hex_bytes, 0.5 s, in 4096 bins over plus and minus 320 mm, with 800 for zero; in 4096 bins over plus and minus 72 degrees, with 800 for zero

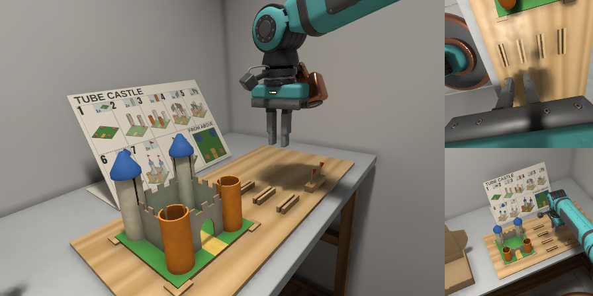R 113 169 535, -1 100 -1, -75 0 66, 20. Camera 313, -2 32 95, 100 7 0

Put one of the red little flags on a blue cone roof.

6BB6FD90B800800800D20
